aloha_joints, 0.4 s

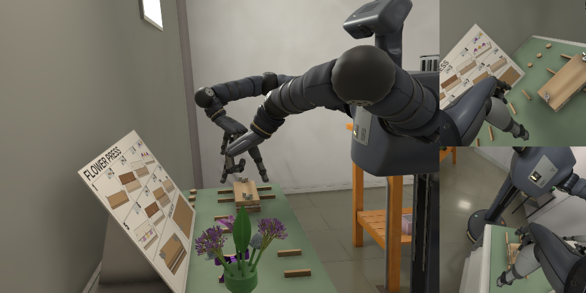R joints 104 34 -105 79 138 -99 -109, 486 -163 133, 0 -1 -100, -89 45 0, 72, tips 15 -12 123, 15 105 124, 7 44 74, -10 40 66, -21 39 60. L joints 120 47 -114 128 68 -64 78, 479 134 132, 0 0 -100, -98 17 0, 70, tips 15 12 123, 15 -101 125, 6 -44 74, -10 -40 66, -22 -39 60. Torso joints 640. Base. Camera 486 1042 423, 5 -98 -21, -100 -3 -8
[2.095, 0.824, -1.994, 2.233, 1.189, -1.121, 1.353, 0.73, 0.015, 0.012, 0.123, 0.015, -0.101, 0.125, 0.006, -0.044, 0.074, -0.010, -0.040, 0.066, -0.022, -0.039, 0.060, 1.821, 0.592, -1.829, 1.381, 2.400, -1.723, -1.898, 0.75, 0.015, -0.012, 0.123, 0.015, 0.105, 0.124, 0.007, 0.044, 0.074, -0.010, 0.040, 0.066, -0.021, 0.039, 0.060, 0.640, 0.000, 0.000, 0.000]

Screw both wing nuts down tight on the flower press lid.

[2.127, 0.987, -2.006, 2.199, 1.303, -1.017, 0.995, 0.73, 0.015, 0.013, 0.123, 0.015, -0.105, 0.123, 0.006, -0.044, 0.074, -0.010, -0.040, 0.066, -0.021, -0.039, 0.059, 1.875, 0.766, -1.864, 1.438, 2.439, -1.578, -1.666, 0.75, 0.015, -0.012, 0.123, 0.015, 0.105, 0.124, 0.007, 0.044, 0.074, -0.010, 0.040, 0.065, -0.021, 0.039, 0.059, 0.639, 0.000, 0.000, 0.000]
